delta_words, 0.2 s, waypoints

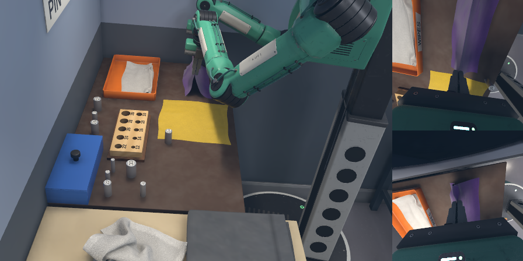R 65 795 1630, -11 99 0, 99 11 0, 2. L 63 796 1452, -10 100 0, 100 10 -1, 2. Base. Camera 899, 5 60 80, 100 -8 0

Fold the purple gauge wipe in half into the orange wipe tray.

R left 2 up 22 tipleft 3 open 2 L left 3 up 23 near 1 ccw 1 tipleft 3 open 2 B500500500
